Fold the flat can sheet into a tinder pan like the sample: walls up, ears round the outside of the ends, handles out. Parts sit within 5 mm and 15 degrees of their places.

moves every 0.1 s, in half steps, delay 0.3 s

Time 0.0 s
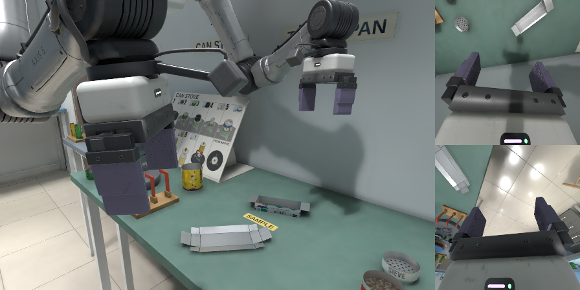C516 R479525312509600502490502401094e412503358 L555518387496600492464506593094e525499460

hold
R500494500 L500494500
R500480500e500482500 L500480500e500482500
R500464500e500464500 L501464499e500464500
R501454499e501456499 L501454499e501456499
R500452500e501458499 L500452500e501458499
R500454500e501458499 L500454500e501458499
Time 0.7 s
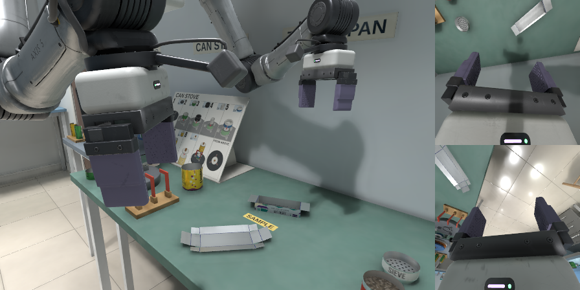C516 R479523312509600502490503401094e412502358 L555516387496600492464506593094e525498460

R500464500e499460501 L500464500e499460501
R500480500e497466503 L499480501e496468504
L499494501
hold
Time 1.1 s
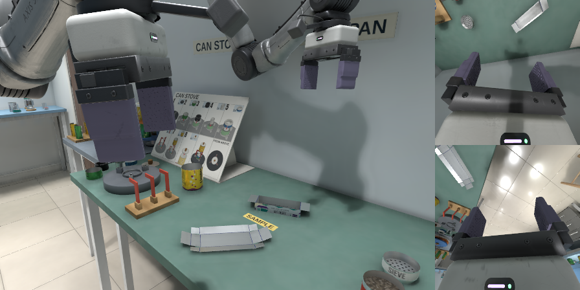C516 R480512312509600502490502401094e413492357 L555504386496600492464506593094e525488460

hold
hold
hold
R495502511503496497500 L482504499497498503500
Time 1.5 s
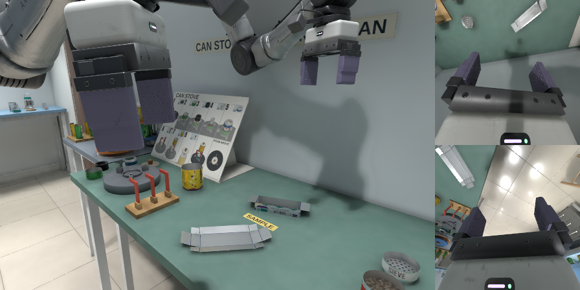C516 R479511312509600502490503400094e412488358 L555503387496600492464506593094e525484460

R488508527504492493500 L456508496494494506500
R475518554507488487500 L419516500489488511500
R469524575510482481500 L393522502483486514500
R463528587511480477500 L380528509482484519500
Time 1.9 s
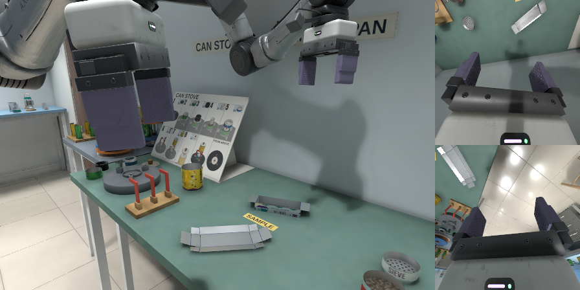C516 R479511313511599503493504400094e412488358 L552503386495599491463507593094e524485460

R462530588511480477500e423512570 L380528512480482520500
R462530591510478476500e419504569 L389526517482482521500
R462530591510478476500e420498570 L394526523482484521500
R462528591508480474500 L403526531482484521500
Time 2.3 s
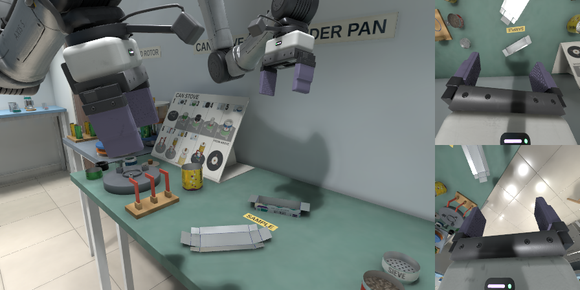C516 R472516330524596512507511401094e400492371 L529508387485596478451513586094e506491465

R462528591508480472500 L407526538483484523500
R462528591508480472500 L414526545485484524500e412482573
R463528590507480473500 L422526549485486524500
R463528590505480472500 L430524558485486524500
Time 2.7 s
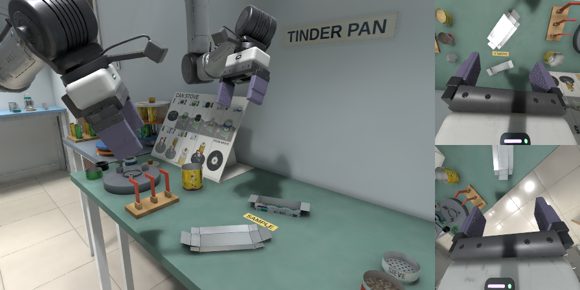C516 R464522347537590522523514404094e383492386 L509513391475590464440515578094e482493477

R463528590505482472500 L436524563486486526500
R460528590505484472500 L442524569486486526500
R462528588502484472500 L450524574486488526500
R464524580501486473500 L459522574488490524500
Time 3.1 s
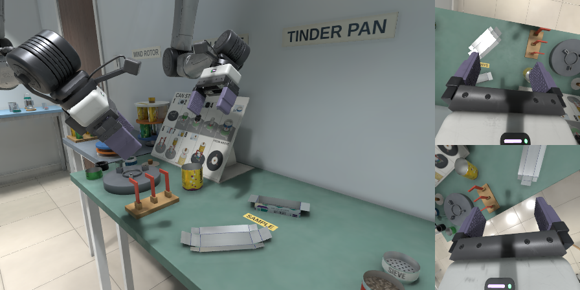C516 R456528367551579533540512409094e367486401 L491519402465579450429512569094e463488494

R471520567502488477500 L471518567490490521500
R479514547503492483500 L482514547492494514500
R488508527501496490500 L489508528496496507500
R495504511499498496500 L496504513499498504500
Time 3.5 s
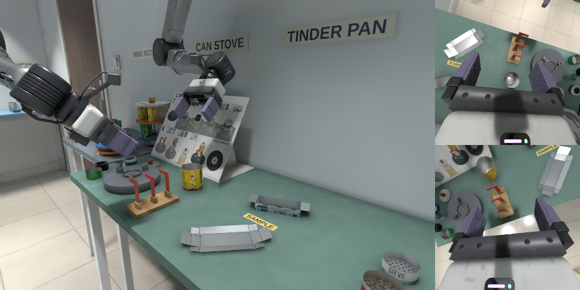C516 R446534388563565542553503415094e354478411 L479524420456565438420503560094e451478510

hold
hold
hold
hold
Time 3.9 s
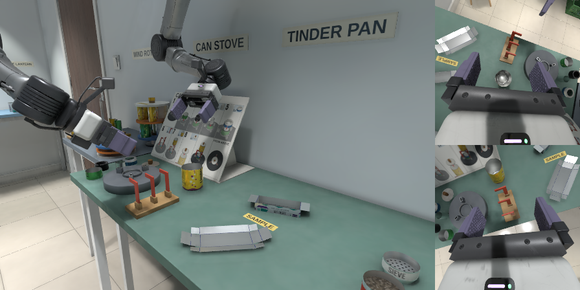C516 R444536393566560544556500417094e350475413 L477526426454560435418500558094e449473516

B500500502
B501500507
B502500512
B503500517
B504500521
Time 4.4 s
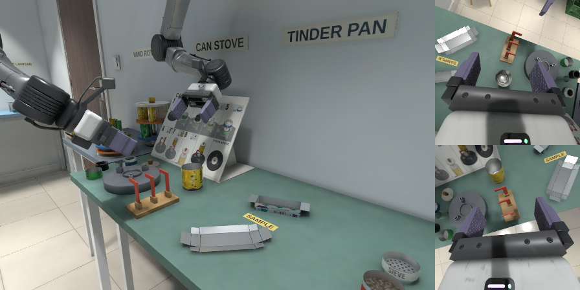C516 R444536393566560545556500417094e351475413 L477526426454560434418500557094e449473516

B505500526
B505500531
B506499535
B508499539
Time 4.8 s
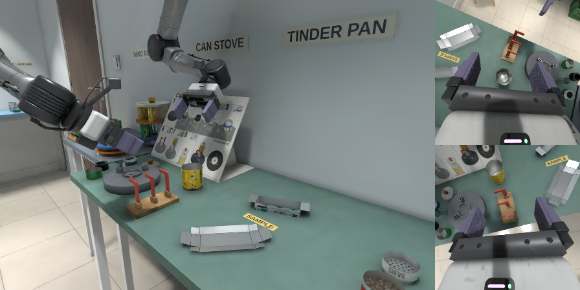C516 R448536393563560548561500421094e353475408 L479526427458560432415500553094e446473516

B510499544
B511498549
B512498552
B513497555
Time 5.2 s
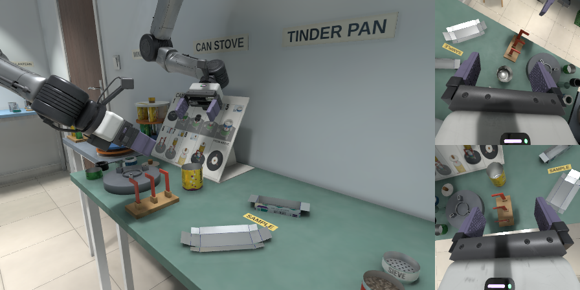C516 R453536392558561554568500427094e358475397 L481526429464560428410500544094e439473514

B515496559
B516495563
B517493566
B519492569
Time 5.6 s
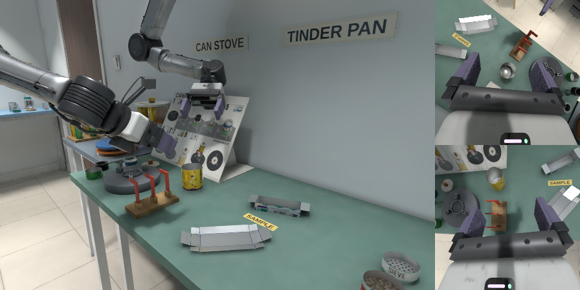C516 R465536391548560564580500440094e368475381 L485526433478560423404500528094e430473509

B521490572
B521487574
B522486577
B523484579
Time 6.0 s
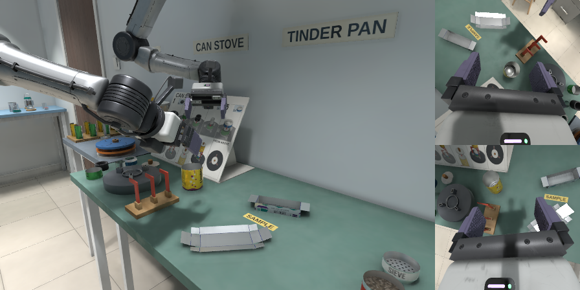C516 R476536391535561571590500456094e385475362 L488526435492560420400500510094e420473500

B522481581
B522479582
B522477583
B521475584
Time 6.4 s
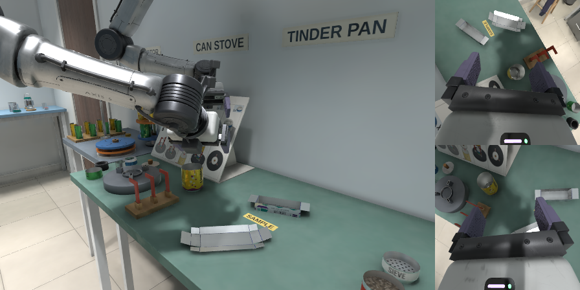C516 R491536390518560578598500478094e409475340 L493526436511560421401500486094e411473483

B519474585
B517472586
B516470586
B514469585
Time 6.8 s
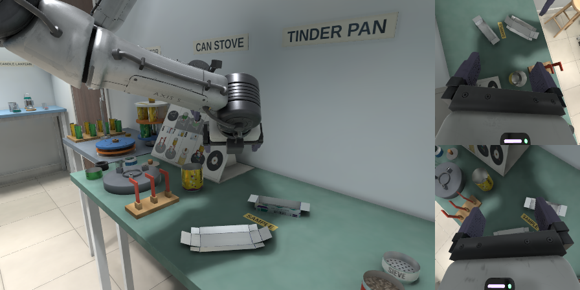C516 R507536390495560579600500506094e439475321 L496526434533560427409500459094e405473459

B512469585
B510469584
B507469584
B505470583
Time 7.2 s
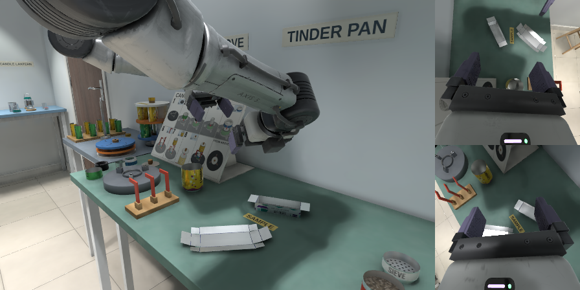C516 R518536390477560576596500529094e472475306 L497526431549560437421500439094e403473431

B503471581
B501472579
B500473577
B498475575
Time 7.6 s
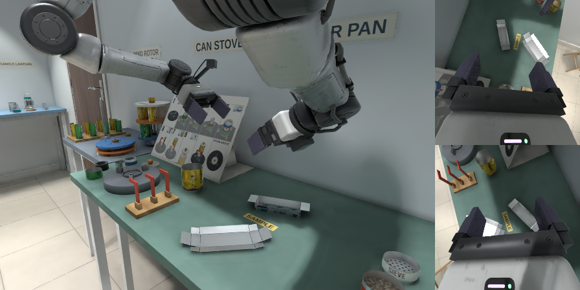C516 R529536391456561566583500555094e504475298 L497526424565560453442500419094e406473401

B496477572
B496479570
B495481567
B494483564
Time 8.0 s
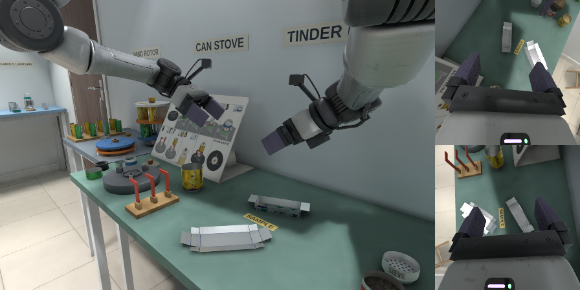C516 R534536392442561554568500573094e532475296 L495526417574560470462500407094e412473373

B495485560
B495487556
B494489553
B494490550
